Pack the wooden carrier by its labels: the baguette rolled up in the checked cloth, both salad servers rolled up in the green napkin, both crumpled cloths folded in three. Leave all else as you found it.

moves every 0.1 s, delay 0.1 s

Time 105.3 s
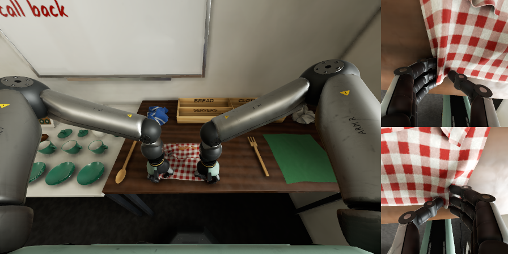C546 R521650313503600500600497500011t500489642i523518645m500518645r477517645e578535318 L468649314497600501600503500016t500515643i523481646m500481646r477482646e406541313 E500546

R498502499 L502504498t500499500r500502500
R498502499t500501500i500498500m500498500r500498500 L503504499t500495498i500504499m500504499r500504499
R497502499t500507497i500495499m500495499r500494498 L503503499t500490496i500507498m500507498r500508498
R497502499t500509496i500493499m500493499r500493498 L503503498
R497502499t500509497m500494499 L503502498i500505499m500505499
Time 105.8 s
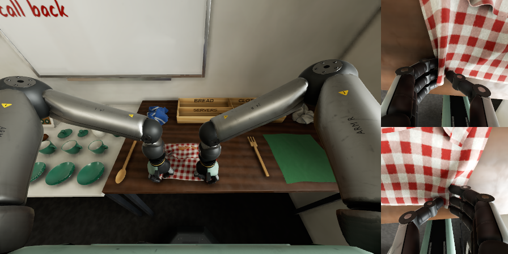C546 R520650313503600500600497501005t500492641i523515644m500515644r477514645e577535318 L469650314497600500600503500002t500508640i523487644m500487644r477487644e407542313 E500546

R497501499i500496499m500495499r500496499 L503501498t500495499i500504500m500504500r500504500
R497501499t500504499i500497500r500496500 L503501499r500503500
Rt500504499i500497500m500496500 L502501499t500496499i500503500m500504500r500503500
R499500499t500504499i500497500m500495500r500497500 Lt500495499i500503500m500505500r500503500
Rt500505499i500497500 L501501499
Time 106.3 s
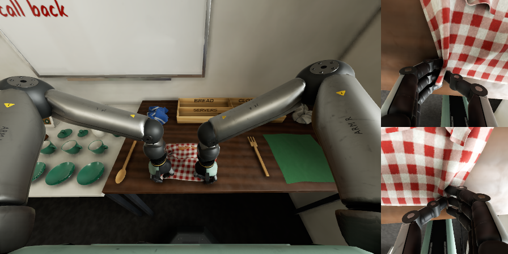C546 R519650313503600500600497501000t500496640i523510644m500513644r477509644e576535318 L470650314497600500600503500000t500505640i523491644m500488644r477491644e408542313 E500546

Rm500494499r500498500 Lt500495498m500506499r500502499
Rt500505498i500498500m500493499r500498500 Lt500494498i500502500m500507499r500502500
Rt500506498i500498500r500498500 Li500502500r500502500
Ri500498499m500492498r500498499 Lr500502500
Ri500498499 Lt500493497i500502499m500508498
Rt500507497i500498500m500491498r500498500 Li500502499r500502499
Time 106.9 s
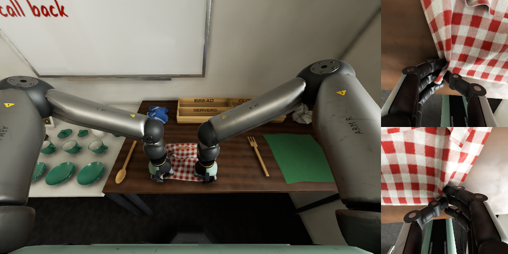C546 R519649313503600501600497501000t500497641i523507644m500513646r477506644e576535318 L470649314497600500600503500000t500505641i523494644m500488645r477494644e408542314 E500546

Ri500498500 Lm500509498
Lt500493497
Ri500497499 Lr500501500
R500501500t500508496m500490497r500499499 L500501499
R500498500 L500499499t500492496
R500495500 L500496500i500502500
R500492500 L500492500
R501489501r500500501 L500489500m500510497r500501500
